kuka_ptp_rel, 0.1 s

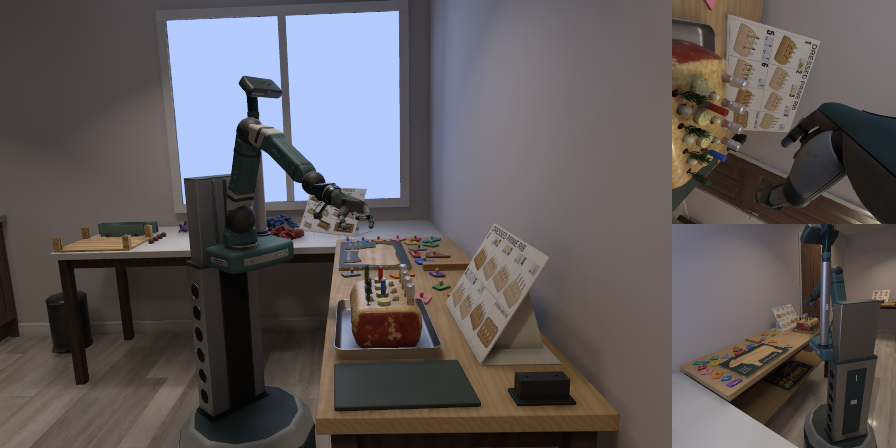R joints -2 10 114 -13 -72, 678 -11 295, 69 -56 -47, 63 78 0, 39, tips 15 9 125, 15 84 126, 7 43 74. Torso joints 605. Base. Camera 1600 -1006 559, -70 69 -19, 71 71 -3

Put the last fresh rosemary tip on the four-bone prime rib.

PTP_REL {A1 0.51, A2 -0.43, A3 -0.72, A4 1.13, A5 -0.01}
